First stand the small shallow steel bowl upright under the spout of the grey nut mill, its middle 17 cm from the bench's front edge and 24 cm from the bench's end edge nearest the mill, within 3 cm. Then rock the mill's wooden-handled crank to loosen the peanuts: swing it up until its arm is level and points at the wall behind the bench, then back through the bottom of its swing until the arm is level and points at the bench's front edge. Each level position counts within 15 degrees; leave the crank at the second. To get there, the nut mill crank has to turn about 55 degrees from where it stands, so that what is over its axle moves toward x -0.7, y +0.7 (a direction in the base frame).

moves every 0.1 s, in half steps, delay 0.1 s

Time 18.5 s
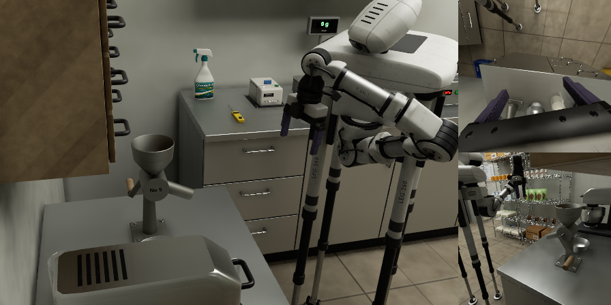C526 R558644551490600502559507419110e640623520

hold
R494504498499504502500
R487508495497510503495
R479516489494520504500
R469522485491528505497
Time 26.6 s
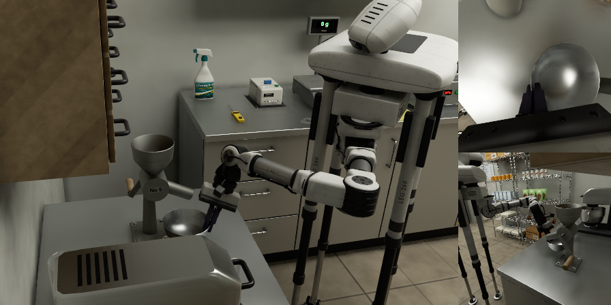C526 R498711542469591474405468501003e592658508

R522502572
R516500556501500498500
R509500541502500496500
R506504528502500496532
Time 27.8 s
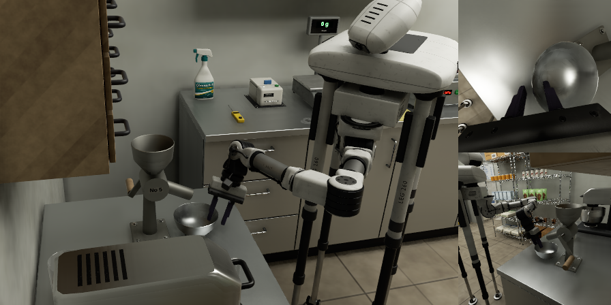C526 R503717560471592475405470502035e584660510

R504482506
R510462513500500500506
R512438522
R505426535499496502511
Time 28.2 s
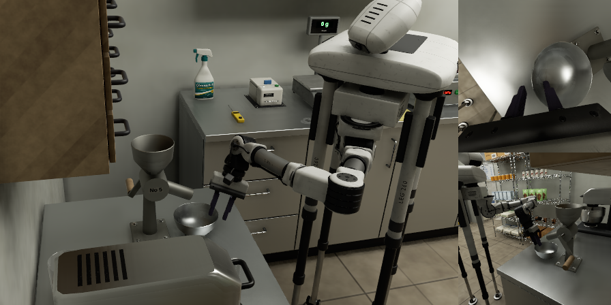C526 R505712562470592475405470502035e584658510

R477436551498492504500e444466526
R448456563498488506512e413476542
R430472569498488506500
R425478571500486506505
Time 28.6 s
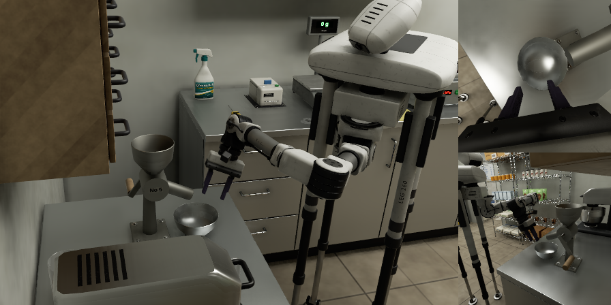C526 R498700573469591472406467496050e573651516

R425480571499486508500
R423482570499486508505
R418484563499488508500
R412484550499488508500
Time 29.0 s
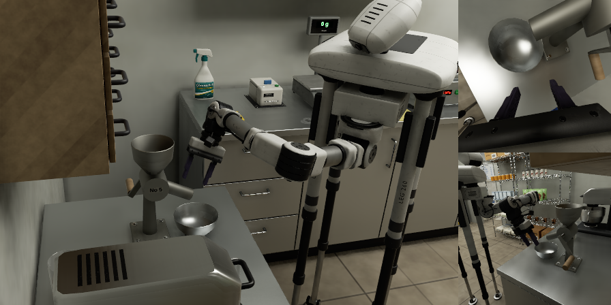C526 R483696588468589469408463487060e554647530

R406486524500490506500e444502561
R399488497500492506500e459506548
R396492479500494506500e465508542
R397494472498494506500
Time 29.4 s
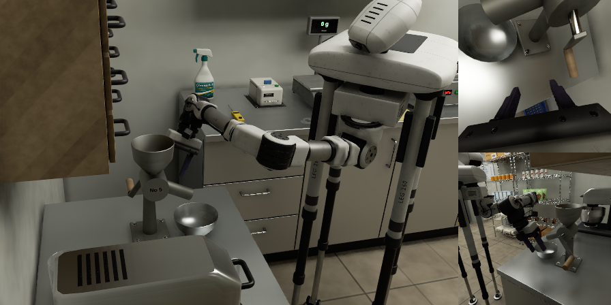C526 R463693592467588466411459480060e542647543

R400494469498494504500
R405494469500494504500
R424496475500496504500
R445496481498498504500
